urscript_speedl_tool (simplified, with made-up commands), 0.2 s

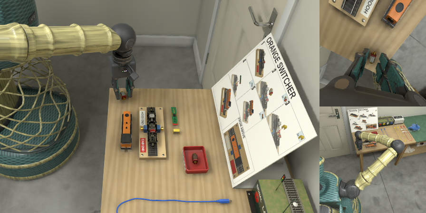R -75 859 842, -1 100 0, -95 0 -30, 31. Camera 1715, 5 74 67, 100 -7 0

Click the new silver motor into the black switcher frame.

speedl(in_tool([-0.001, -0.001, 0.072, 0.00, 0.00, 0.00]), a=5)
rq_move(184)
